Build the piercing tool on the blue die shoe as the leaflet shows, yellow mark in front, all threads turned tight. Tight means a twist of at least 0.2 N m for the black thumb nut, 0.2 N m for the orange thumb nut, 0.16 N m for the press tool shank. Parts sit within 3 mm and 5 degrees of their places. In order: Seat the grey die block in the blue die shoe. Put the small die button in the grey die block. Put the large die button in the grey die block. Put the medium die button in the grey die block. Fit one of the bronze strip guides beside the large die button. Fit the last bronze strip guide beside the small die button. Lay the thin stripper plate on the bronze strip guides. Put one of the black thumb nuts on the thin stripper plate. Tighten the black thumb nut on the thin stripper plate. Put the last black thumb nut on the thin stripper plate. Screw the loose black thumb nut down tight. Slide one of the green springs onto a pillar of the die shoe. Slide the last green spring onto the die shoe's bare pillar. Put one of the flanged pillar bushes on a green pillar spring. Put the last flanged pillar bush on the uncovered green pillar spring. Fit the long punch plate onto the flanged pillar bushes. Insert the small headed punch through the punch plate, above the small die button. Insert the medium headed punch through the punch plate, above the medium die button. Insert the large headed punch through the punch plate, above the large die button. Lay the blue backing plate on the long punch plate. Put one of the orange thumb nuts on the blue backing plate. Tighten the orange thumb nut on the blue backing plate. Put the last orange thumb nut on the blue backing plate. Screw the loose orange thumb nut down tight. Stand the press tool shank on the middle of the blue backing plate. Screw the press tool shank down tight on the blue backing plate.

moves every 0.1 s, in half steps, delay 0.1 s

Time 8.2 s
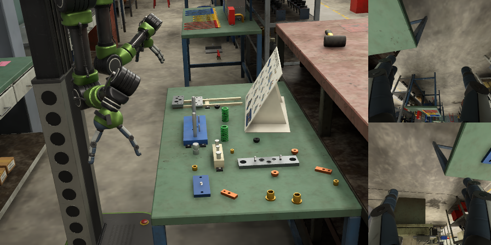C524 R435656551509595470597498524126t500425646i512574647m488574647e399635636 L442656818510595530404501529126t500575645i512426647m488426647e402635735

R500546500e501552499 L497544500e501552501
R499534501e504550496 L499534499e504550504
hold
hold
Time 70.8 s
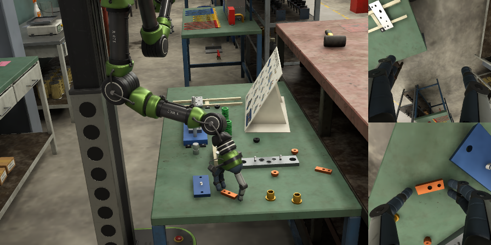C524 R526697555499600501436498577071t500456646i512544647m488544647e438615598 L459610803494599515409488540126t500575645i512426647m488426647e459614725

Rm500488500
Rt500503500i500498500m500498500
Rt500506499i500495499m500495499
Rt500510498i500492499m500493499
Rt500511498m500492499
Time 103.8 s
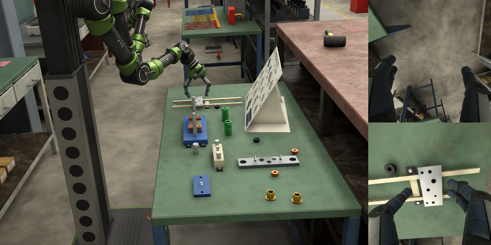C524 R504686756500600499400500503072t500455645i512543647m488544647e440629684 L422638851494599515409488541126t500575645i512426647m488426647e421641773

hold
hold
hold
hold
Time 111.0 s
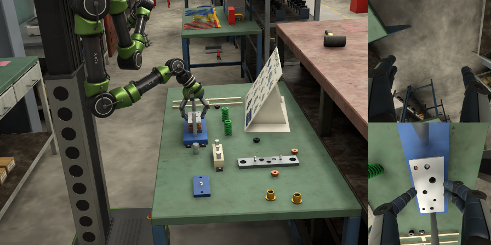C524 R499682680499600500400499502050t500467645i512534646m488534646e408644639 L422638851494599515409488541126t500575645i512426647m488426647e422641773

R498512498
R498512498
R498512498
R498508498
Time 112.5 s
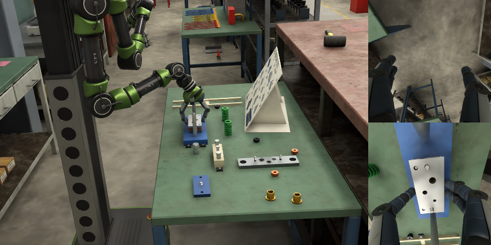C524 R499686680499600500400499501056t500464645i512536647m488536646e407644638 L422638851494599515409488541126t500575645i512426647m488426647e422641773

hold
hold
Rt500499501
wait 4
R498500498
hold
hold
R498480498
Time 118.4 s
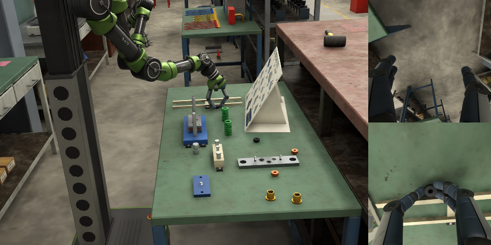C524 R527697744500600500400500502016t500483645i512515647m488517647e451626682 L422638851494599515409488541126t500575645i512426647m488426647e421641773

R498456492
R495434468
R491424440500502500500
R486422408500506502500t500509497i500493497m500492497
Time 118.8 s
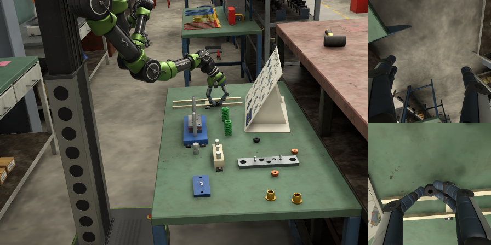C524 R527693743500600500400500502017t500483645i512515647m488517647e450627680 L422638851494599515409488541126t500575645i512426647m488426647e421641773

R482426390500510502500t500510496i500492497m500491497
R480434376500514502500t500511496i500491497m500490497
R476440372500516502500t500512495m500490496
R472448368498518502500
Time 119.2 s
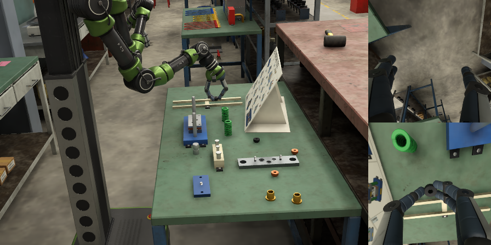C524 R525680728500600501400500506016t500483645i512515646m488516647e444634669 L422638851494599515409488541126t500575645i512426647m488426647e421641773

R468456369498520504500t500511496
R460466367498522504500
R450474369498522504500
R430492383498520502500
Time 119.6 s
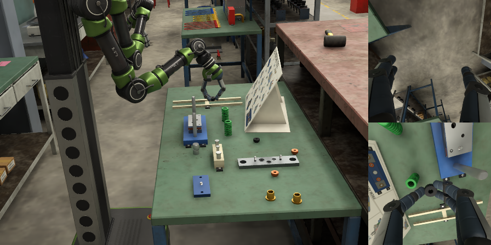C524 R520671703498600501402498518016t500483644i512515647m488517646e436640658 L422638851494599515409488541126t500575645i512426647m488426647e421641773

R414508406498514502500
R407526458500498502500
R414538504500482502500
R438544525500478502500
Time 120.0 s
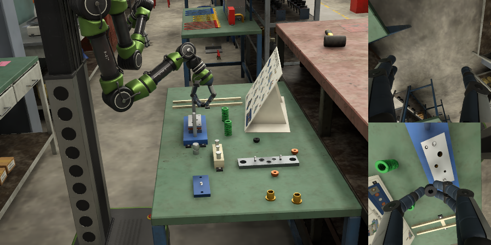C524 R509670688498600501404498526016t500483644i512515647m488517646e423643647 L422638851494599515409488541126t500575645i512426647m488426647e421641773

R464542523500484502500
R484528512
hold
R496504500
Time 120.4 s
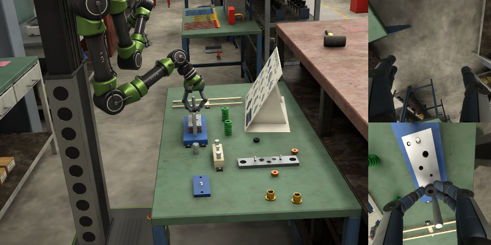C524 R499678691496600501401496516016t500483644i512515647m488517646e417644644 L422638851494599515409488541126t500575645i512426647m488426647e422641773

hold
hold
hold
hold
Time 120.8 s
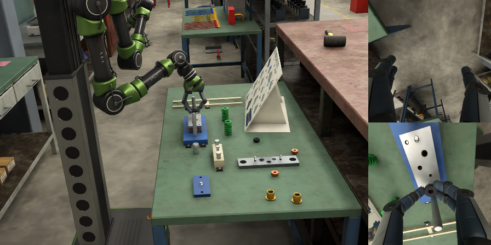C524 R499679691496600501401496516016t500483644i512515647m488517646e416644644 L422638851494599515409488541126t500575645i512426647m488426647e422641773

hold
R498502496
R498506496500500498500i500490496m500489496
R498510496
R498510498
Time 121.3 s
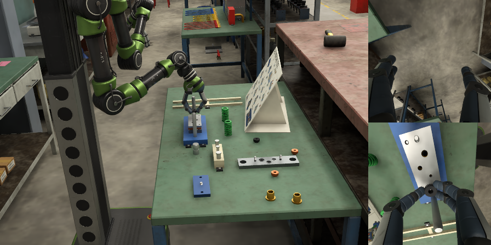C524 R499679691497600501401497516016t500483644i512515647m488516646e416644644 L422638851494599515409488541126t500575645i512426647m488426647e422641773

R498510498
R498510498
hold
R498504498
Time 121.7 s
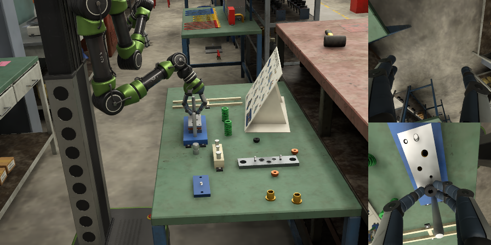C524 R499681691497600501401497516016t500483645i512515646m488516646e416644643 L422638851494599515409488541126t500575645i512426647m488426647e422641773

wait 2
Rt500505498i500495498m500495498
Rt500501500i500500501m500500501
Rt500499500i500502500m500501500
Rt500498500i500503500m500503500
Rt500496500i500504500m500504500
Rt500492500i500510500m500508500
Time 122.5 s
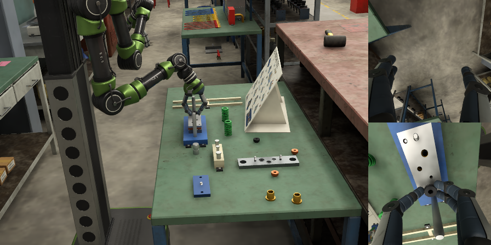C524 R499681691497600501401497516020t500481645i512517647m488518647e416644643 L422638851494599515409488541126t500575645i512426647m488426647e422641773

Rt500486501i500515500m500514500
Rm500511500
hold
Rt500497500
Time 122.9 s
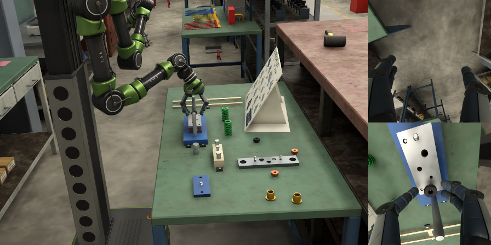C524 R499682691497600501401497516045t500469646i512530647m488530647e416644643 L422638851494599515409488541126t500575645i512426647m488426647e422641773

hold
hold
R488496500500500498500
R470492505500500494500
R456490499
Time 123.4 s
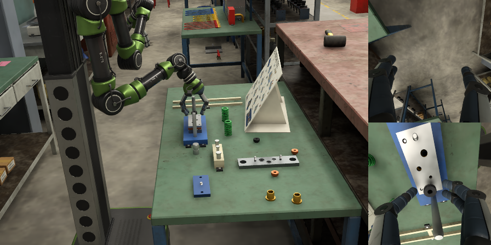C524 R498681691498600500401498516050t500466646i512533647m488532647e415644643 L422638851494599515409488541126t500575645i512426647m488426647e422641773

R454492481500500496500
R454496473
R448500479
R448500503t500506499
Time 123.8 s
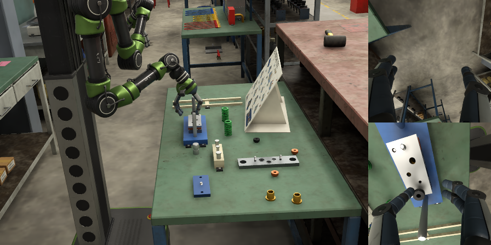C524 R491680689500600500401500516056t500460646i512533647m488532647e410644638 L422638851494599515409488541126t500575645i512426647m488426647e422641773

R457500529t500508499
R479498546500498500500t500508499
R505500554t500506499
R529500541t500501500
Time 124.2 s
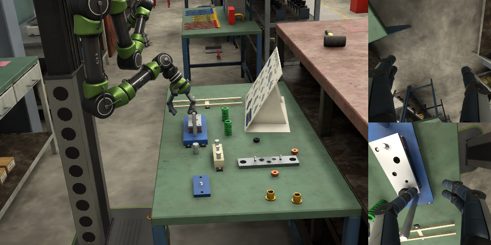C524 R485680693500600500401500516048t500468645i512533647m488533647e408644636 L421638851494599515409488540126t500575645i512426647m488426647e422641773

R544500521t500498501
R546498495t500497501
R535498467t500495501
R517500450t500494501
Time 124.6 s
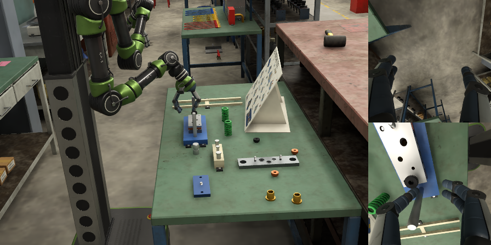C524 R492680697500600500401500515046t500470645i512533647m488533647e413644641 L422638851494599515409488540126t500575645i512426647m488426647e421641773

R491502440t500494501
R467504449t500498500
R449504471t500503499
R448502499t500506499
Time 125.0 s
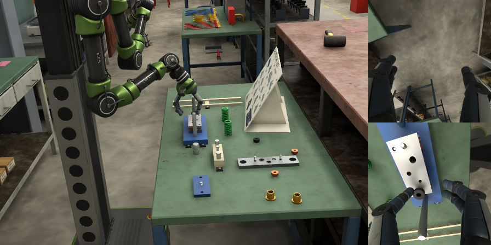C524 R492680689500600500401500515057t500459646i512533647m488533647e410644639 L422638851494599515409488541126t500575645i512426647m488426647e422641773

R456500527t500507499
R479500546t500508499
R503500556
R529500545t500502500
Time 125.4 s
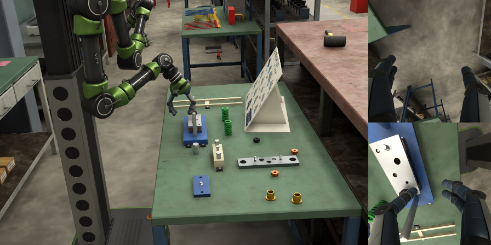C524 R485681691500600500401500516049t500467645i512533647m488533647e407644636 L421638850494599515409488541126t500575645i512426647m488426647e422641773

R542500521
R544498493t500498501
R535498467t500497501
R517500450t500494501
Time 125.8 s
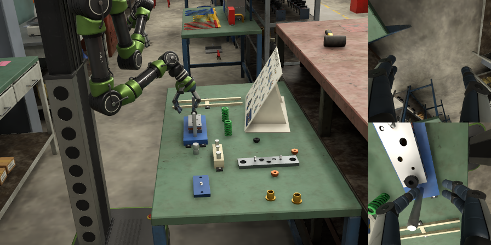C524 R492681697500600500401500515045t500471645i512533647m488533647e413644641 L422638851494599515409488540126t500575645i512426647m488426647e421641773

R491502440t500493501
R465506449
R447506471
R448502499t500504500
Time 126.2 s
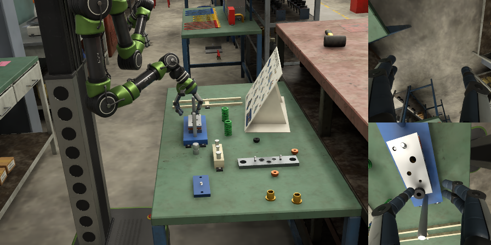C524 R492680689500600500401500515056t500460646i512533647m488533647e410644639 L422638851494599515409488541126t500575645i512426647m488426647e422641773

R456502527t500506500
R477500546t500508500
R503500556t500506499
R529500547t500503500
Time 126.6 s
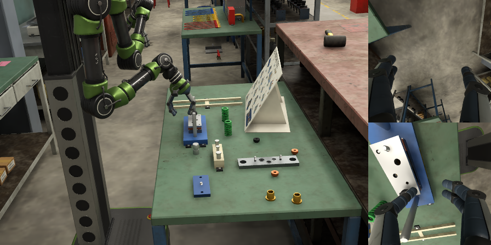C524 R485681693501600500401501516049t500467646i512533647m488533647e407644636 L421638850494599515409488541126t500575645i512426647m488426647e422641773

R544500523t500500499
R544500493t500498500
R535500467t500497500
R513500450t500496501
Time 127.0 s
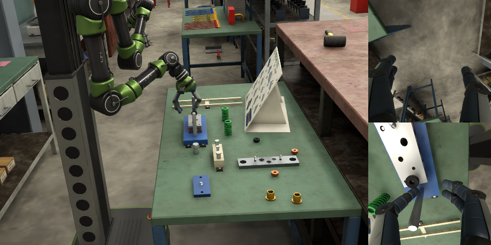C524 R492681697500600500401500515046t500470645i512533647m488533647e413644641 L422638851494599515409488540126t500575645i512426647m488426647e421641773

R489502442t500495501
R465504451
R450504473
R448504499t500505500
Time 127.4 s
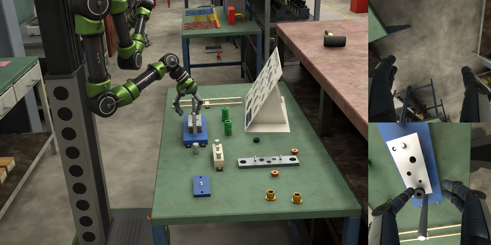C524 R492680689501600500401500515056t500460646i512533647m488533647e410644639 L422638851494599515409488541126t500575645i512426647m488426647e422641773

R454502527t500506500
R477502544t500507500
R503502556t500506499
R519500550
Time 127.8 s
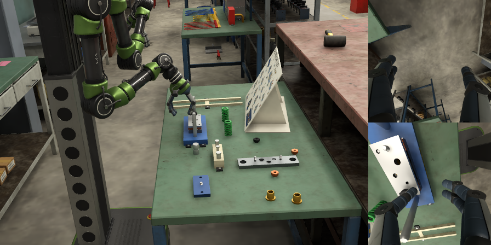C524 R485681691500600500401501516050t500466646i512533647m488533647e407644636 L421638850494599515409488541126t500575645i512426647m488426647e422641773

hold
Rt500498500
Rt500497501
hold
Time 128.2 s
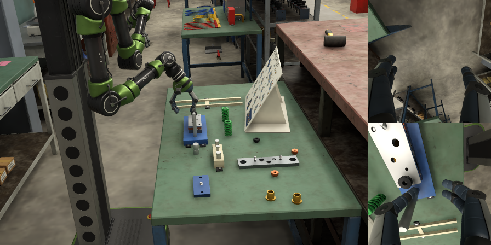C524 R488681698500600500401500515048t500468645i512533647m488533647e412644640 L422638851494599515409488541126t500575645i512426647m488426647e422641773

Rt500499500
R502500500
R518500498
R534500491
